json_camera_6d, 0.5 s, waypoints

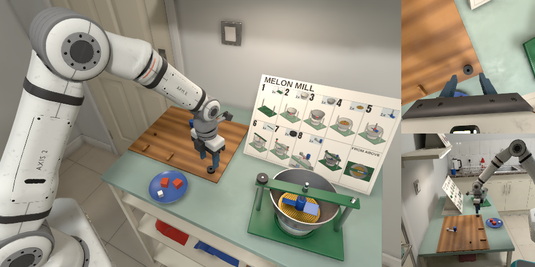R 30 91 828, 9 74 66, 67 45 -59, 52. Base. Camera 693, -8 -74 -66
{"arm": {"position": [0.030, 0.091, 0.828], "rotation": [0.740, -0.492, 0.458, 0.667, 0.451, -0.594], "gripper": 0.052}, "base": [0.000, 0.000, 0.000]}

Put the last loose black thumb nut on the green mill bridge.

{"arm": {"position": [0.035, 0.121, 0.858], "rotation": [0.742, -0.491, 0.456, 0.664, 0.452, -0.595], "gripper": 0.052}, "base": [0.000, 0.000, 0.000]}
